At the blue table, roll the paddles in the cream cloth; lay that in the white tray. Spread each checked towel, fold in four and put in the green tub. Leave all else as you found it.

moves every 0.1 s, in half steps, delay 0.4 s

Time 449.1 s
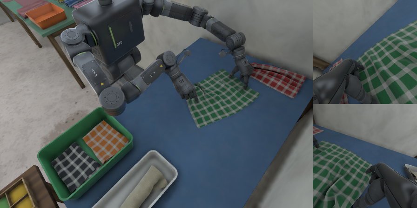C552 R524668392524596513548500412062t515495625i515599626m507544574r490540566l478539559e443625353 L593680418496600497448501585066t515510623i515403626m506456574r490460566l478461560e547628510

Li500501500
hold
Lt501498500
Lt501497500
Lt501496501i501502501
Li501503501
hold
Li500502500
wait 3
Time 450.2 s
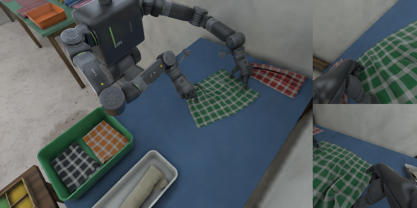C552 R524668392524596513548500412062t515495625i515599626m507544574r490540566l478539559e443625353 L593680418496600496448501585063t516508624i516404626m506456574r490460566l478461560e547628510

hold
hold
Li500503501
hold
hold
Lt499499500
hold
hold
hold
Li501502500
Lt500499500i501501500
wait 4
Li500502500
hold
Li500503501
hold
Li500504501
hold
hold
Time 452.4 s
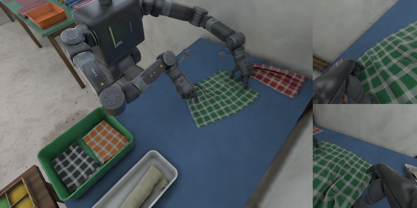C552 R524668392524596513548500412062t515495625i515599626m507544574r490540566l478539559e443625353 L593680418496600497448501585063t515507623i515403626m506456574r490460566l478461560e547628510

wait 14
Lt501499500
hold
hold
hold
hold
hold
hold
Lt499500500
hold
hold
hold
hold
hold
hold
hold
Li501503501
Lt501500500
R497500497502504499500 L497502503t500494502i500503501
R494502490501512497500 L497496503t500490502m500500499l501500499
R490506480502522495500 L497492503501500502500t499488502i499505501m500500497r500500497l501500497
R486510476503530492500 L499486503
R483514475503532492500 L499482503500500504500i500503500m500500497r500500497l501500497
R484516483503528492500 L499484503498500505500m500500497r500500497l500500497
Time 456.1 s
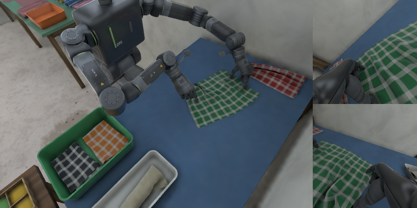C552 R524668391525596513545500411062t515495625i515599626m507544574r490540566l478539559e442626353 L593680418496600497448501585057t516503625i515405627m506456574r490460566l479461560e547628510

R486516488501522493500 L499490503498500505500m500500497r500500497
R491518493501518493500 L497496503496500506500t500509498i500493498m500501500r500500499l500500499
R491518495500516496500e500512504 L497496503496500506500i500494498m500500506r500499504l500500504
R494518496500512496500 L497498503496498506500t500507499
R497516497501508497500 L497498503496500506500r500499504
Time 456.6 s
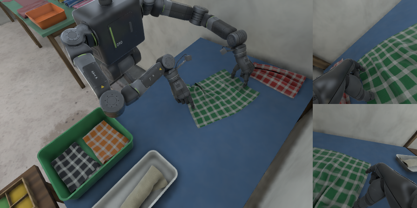C552 R521672386533594508524500403062t515495625i515599626m507544574r490540566l478539559e440631354 L593677418493600495448500585046t515494626i515410627m506456569r490460561l479461555e547627510

R502516499 L497498503496500506500r500500502l500500502
hold
hold
hold
hold
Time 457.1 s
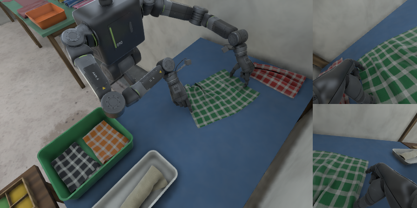C552 R521676385537593506515500401062t515495625i515599626m507544574r490540566l478539559e440634356 L593677419487599492448500585058t515503624i515404625m506456575r490459565l479461559e547628511

R500500500 L496500500
R504504500 L496502500498500501500
R507506501 L496506500
R510508502 L496506500499500503500
R507508501 L496508500
R505510502 L497506499
R503508501 L497506499
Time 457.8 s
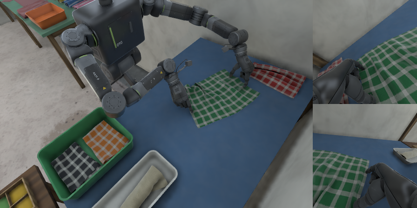C552 R522678385537593506515501401062t515494625i515599626m507544574r490540566l478539559e441634357 L592678419486599491448500585058t515503624i515404625m506456575r490460566l478461560e547628511

R503504501499500498500 L497502499
R500502500
hold
hold
R497502497498498501500t500494498i500506498 Lt500505500i500495500
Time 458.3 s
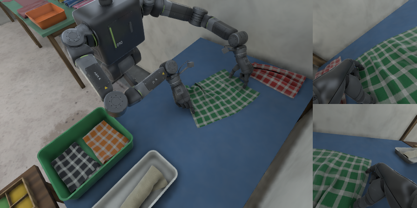C552 R524680386537593506515500401062t515494625i515599626m507544574r490540566l478539559e442635358 L592680419485599491448500585058t515503624i515404625m506456575r490460566l478461560e547629511

R492502492498494501500t500492498i500508498 Lt500511498i500489498
R488502488499490503500t500491497i500508497 Lt500511497i500489497
R484500483501486502500t499494498i500502499 Lt500508497
R480498478500482500500 L496498502t500505498i501500500
R477498477500480500500t499500500 Lt500501500i500502501
R479500476499480503500t500503501 L498496501t500497501i500503501
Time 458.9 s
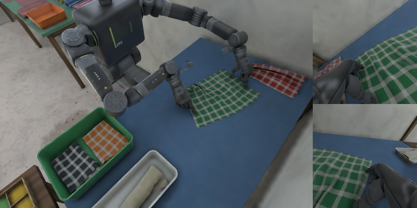C552 R524680385537593506517500402072t516488623i515606623m507544574r490540566l478539559e440635356 L592680419485598491448500585070t515510624i515395624m506456575r490460566l478461560e547629511

R481500480499482503500e470482474
R484500483501484502500t500502501i499505498 L500498500t500497501
R487498484500484500500
R489498483501484502500i499505498 L498498501
R489498483501484502500 L501498502i500501500
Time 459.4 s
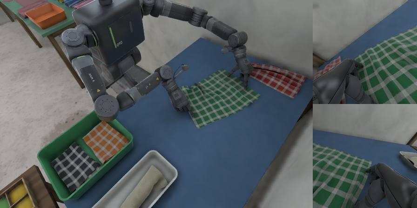C552 R520680380534593511532500405072t515486622i516603625m507544574r490540566l478539559e432632350 L592680419485599491448500585074t515514622i515394623m506456575r490460566l478461560e547629511

R490498480501484502500i499504498
R491498482500486500500
R493498483500486500500 L498498501
R495498487500488500500
R495498489500492500500
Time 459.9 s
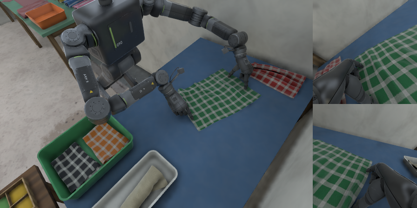C552 R517680376531594515545500410072t515487623i515606624m507544574r490540566l478539559e425629345 L592680419485599491448500585072t515513623i515395624m506456575r490460566l478461560e547629511

R495500493500496500500i500504498 L500498500i500502500
R497500497 Li500503501
Lt499499500i500504501
Ri500504498 L498498501i500505502
Li499506502
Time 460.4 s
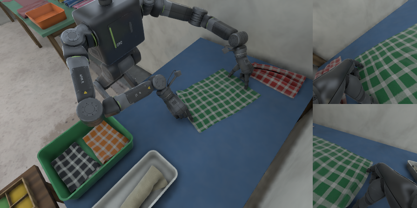C552 R515680373529594518553500415072t515488623i515605624m507544574r490540566l478539559e421627343 L593680420485598491448500585072t515512623i515395623m506456575r490460566l478461560e547629511

Li500506502
Ri500505498 Lt500501500i500506501
Li500505501
hold
hold
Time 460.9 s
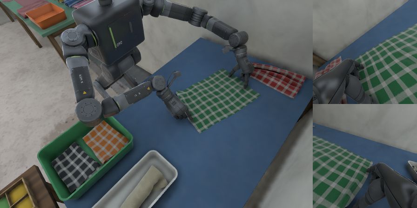C552 R515680373529594518553499415072t515487623i515605624m507544574r490540566l478539559e421627343 L593680419485598491448500585069t515512623i515400625m506456575r490460566l478461560e547629511

Ri500502499
hold
hold
Ri500502499
hold
hold
hold
Ri500503498
hold
hold
Ri500504498
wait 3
Ri499505497
Li501503500
hold
hold
R497490499500498500500t500503501i500498500 Li500502501
R497480499499498503500t500509502i500491502 L496498502500500500500i500503501
R498472501499498503500t500512501i500488502e506478493
R497470503499496503500t500512500i500490500
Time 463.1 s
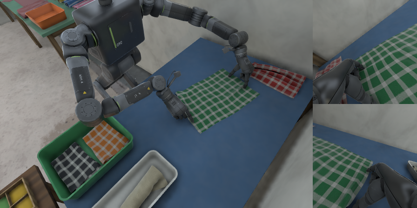C552 R515680373529594518553500415073t515487623i515607623m507544574r490540566l478539559e421627343 L593680420486599491448501585068t515513623i516404625m506456575r490460566l478461560e547629511

R497472503499494503500t499510500 L497498499
R495476504497490503500t499511500i500498498 Li499503501
R497478508495486504500t500513500i500494499
R495480513495480504500t500511500i500489500
R494480518493476505500t500503500i500488500 Li500501500
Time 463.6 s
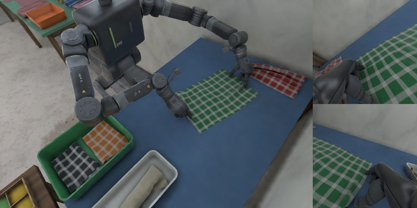C552 R515675373527595518555500417050t515502624i515590627m507544574r490540566l478539559e421623342 L593680420486598490448501585067t515513623i516404626m506456575r490460566l478461560e547629511

R495482519493472505500t500502500i500495500
R495482519492468506500t500502500i500497500 Li500499499
R494484522493466505500t500498500i500499500
R493484525493464505500t501502499i501494499m500499499r500500499e501472493 Li500499500
R492486527493462505500t500501500i500499500m500499501r499500500
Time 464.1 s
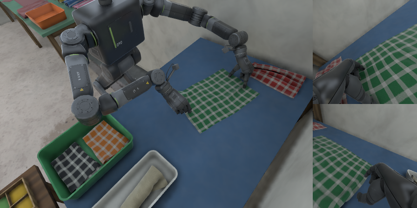C552 R514671376521596517567499426031t515515625i515578625m507544574r490540566l478539559e422619341 L593680419486598490448501585067t515513623i515405626m506456575r490460566l478461560e547629511

R494488526492462506500t500505500i500497500m499500500
R494490526492462506500t500501500i500502500m500500501r500500501
R495492526493464505500
R495494524495466504500
R497496523495466504500t500499500
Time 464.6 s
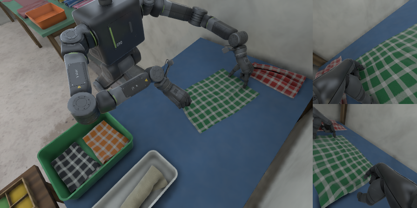C552 R513668382511598516586498449027t515517624i515575625m507543574r490540566l478539559e422613339 L593680420486598490448501585068t515513623i515404626m506456575r490460566l478461560e547629511

R495498524494466502500 Li499499499
R495500526494464502500
R496500528494462500500e512482502 Li500498499
R497502529492460501500e516480502 Li500499500
R495502530491460499500e514484503
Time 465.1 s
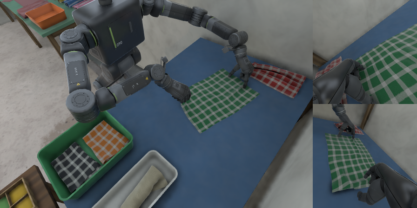C552 R512667387503599512597500477027t515518624i515576625m507543574r490540566l478539559e424610339 L593680420486598490448501585068t515513623i516404626m506456575r490460566l478461560e547629511

R495502530493460499500e514488503 Li500501501
R497502529495460498500 Li500502501
R496502528495462498500
R495502526495466498500
R496502521495470498500
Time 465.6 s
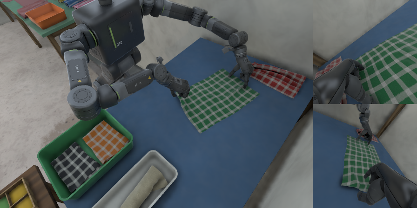C552 R511667394499600506600500510027t515518624i515576625m507543574r490540566l478539559e427606339 L593680420486598490448501585068t515513623i515403625m506456575r490460566l478461560e547629511

R496502517495476498500 Li501500500
R496500512497482499500
R498500510498488501500 Li500499499
R498498505500494500500
R498498501
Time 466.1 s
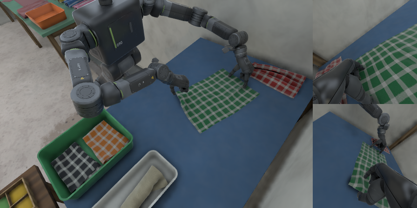C552 R511668400500600501592500538027t515518624i515576625m507543574r490540566l478539559e430604340 L593680420486598490448501585068t515513623i515404626m506456575r490460566l478461560e547629511

R497498499
Li500501501
Li500502501
Li500503501
hold
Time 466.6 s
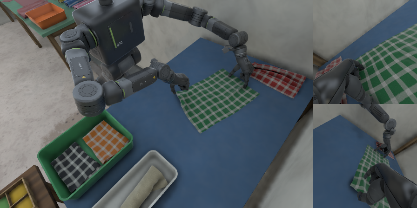C552 R511669402500600500589500545027t515518624i515576625m507543574r490540566l478539559e431604341 L593680420486598490448501585068t515513623i516402625m506456575r490460566l478461560e547629511

hold
hold
Li500501500
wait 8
Li500502501
hold
hold
hold
Li500501500
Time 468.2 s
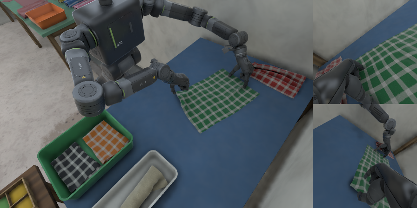C552 R511669402500600500589500545027t515518624i515576625m507543574r490540566l478539559e431604341 L593680420486598490448501585068t515513623i515403626m506456575r490460566l478461560e547629511

Li500500499
Li500499499
Li500498499
Li500499500
hold
Li500501501
hold
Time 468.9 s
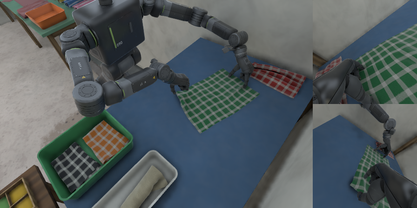C552 R511669402500600500589500545027t515518624i515576625m507543574r490540566l478539559e431604341 L593680420486598490448501585068t515513623i515402625m506456575r490460566l478461560e547629511

Li500502500
hold
Li501500500
hold
Li500501500
Li500501500
hold
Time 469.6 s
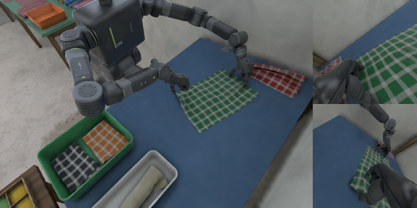C552 R511669402500600500589500545027t515518624i515576625m507543574r490540566l478539559e431604341 L593680420486598490448501585068t515513623i516403626m506456575r490460566l478461560e547629511

hold
Li500502500
hold
Li499502501
Li499502501
hold
hold
hold
Li500501500
hold
Li500499500
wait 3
R499510498 Li500499499
